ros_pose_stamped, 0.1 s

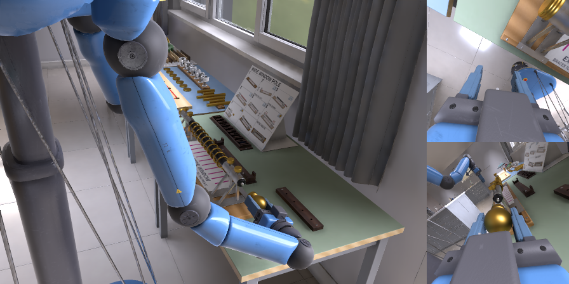R 447 -146 112, 10 99 0, 92 -9 -38, 51. L 379 601 157, 2 2 -100, 21 -98 -2, 60. Base. Camera -113 -860 781, 43 77 -46, 88 -47 4
right_pose: {position: {x: 0.4470, y: -0.1458, z: 0.1116}, orientation: {x: -0.604, y: -0.364, z: -0.425, w: 0.567}}
right_gripper: {position: 0.0510}
left_pose: {position: {x: 0.3795, y: 0.6009, z: 0.1568}, orientation: {x: -0.994, y: -0.104, z: -0.013, w: 0.009}}
left_gripper: {position: 0.0604}
base: {forward: 0.0000, left: 0.0000, turn_left: 0.000}

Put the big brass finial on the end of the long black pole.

right_pose: {position: {x: 0.4469, y: -0.1458, z: 0.1119}, orientation: {x: -0.604, y: -0.364, z: -0.425, w: 0.567}}
right_gripper: {position: 0.0450}
left_pose: {position: {x: 0.3999, y: 0.5995, z: 0.1602}, orientation: {x: -0.999, y: 0.040, z: -0.014, w: 0.007}}
